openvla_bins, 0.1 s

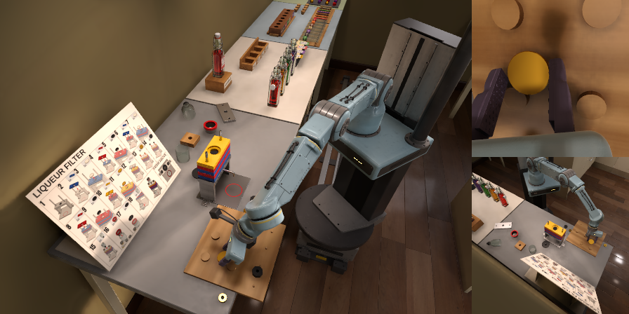R -27 263 902, -51 64 57, 17 -58 80, 42. Base. Camera 1689, 1 -72 -69

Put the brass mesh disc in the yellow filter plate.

128 128 128 128 128 128 124 128 128 128
